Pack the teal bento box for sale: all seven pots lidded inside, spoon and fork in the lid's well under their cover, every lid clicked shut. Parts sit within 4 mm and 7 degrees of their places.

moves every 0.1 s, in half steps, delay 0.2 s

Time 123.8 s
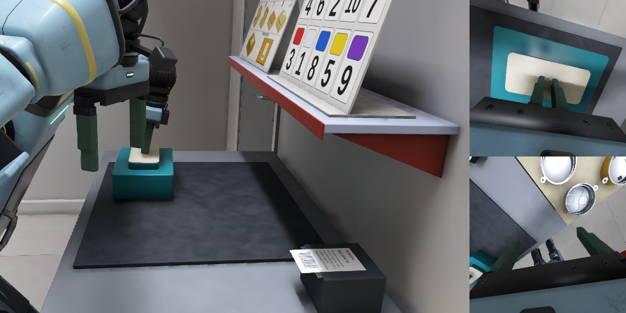C519 R464554397500600500469500405110e437535336 L448598543482598497485500599015e417554609

L500510498
L500508500
L500504500
L500498500
L500502500500500500515
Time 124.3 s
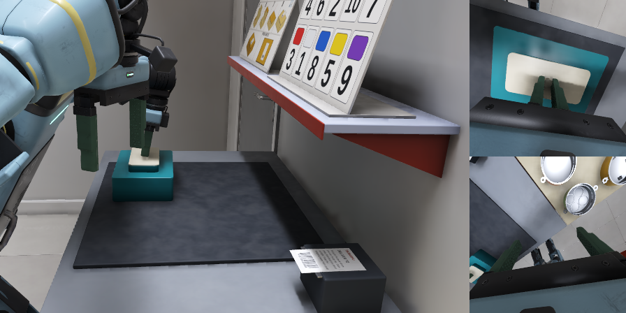C519 R464554397500600500469500405110e437535336 L448600543482598498485500599015e417555609

hold
hold
hold
L498498500
L498482502
L500464508
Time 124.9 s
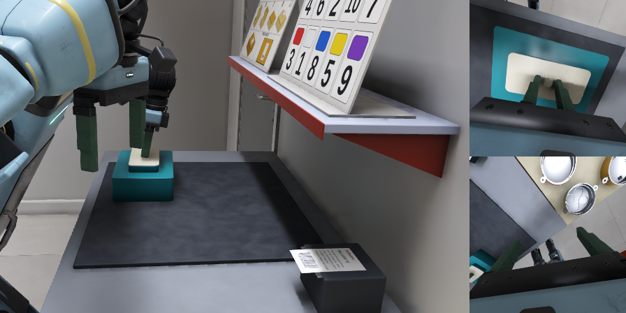C519 R464554397500600500469500405110e437536336 L448600542482598498485499599030e417555609

L497450523e479476509
L493444542500500500510e462476514
L490442566e447482518
L489442580e435490522
L488444585e434492516
